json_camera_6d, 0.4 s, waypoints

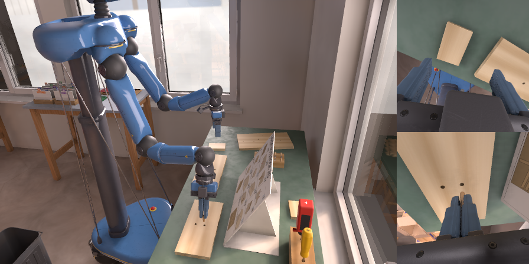R 20 311 1104, -2 100 9, 98 4 -19, 6. L 99 -10 1590, 6 89 46, 7 45 -89, 94. Base. Camera 1648, -6 -89 -46
{"right": {"position": [0.020, 0.311, 1.104], "rotation": [0.193, -0.082, 0.978, 0.981, 0.038, -0.191], "gripper": 0.006}, "left": {"position": [0.099, -0.010, 1.590], "rotation": [0.996, -0.084, 0.039, 0.073, 0.452, -0.889], "gripper": 0.094}, "base": [0.000, 0.000, 0.000]}

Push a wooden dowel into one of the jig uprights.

{"right": {"position": [0.021, 0.313, 1.105], "rotation": [0.192, -0.081, 0.978, 0.981, 0.037, -0.189], "gripper": 0.000}, "left": {"position": [0.100, -0.010, 1.590], "rotation": [0.996, -0.084, 0.038, 0.073, 0.451, -0.889], "gripper": 0.094}, "base": [0.000, 0.000, 0.000]}
